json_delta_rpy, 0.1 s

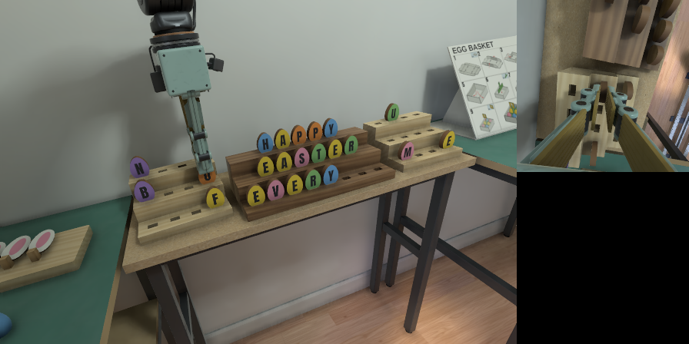R 938 205 912, 0 0 -100, -100 -6 0, 10. Base. Camera 370 234 1144, 86 -24 -44, -32 -94 -11

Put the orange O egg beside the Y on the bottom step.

{"arm": {"position": {"x": -0.2, "y": -1.1, "z": 9.6}, "grip": 0.00}}
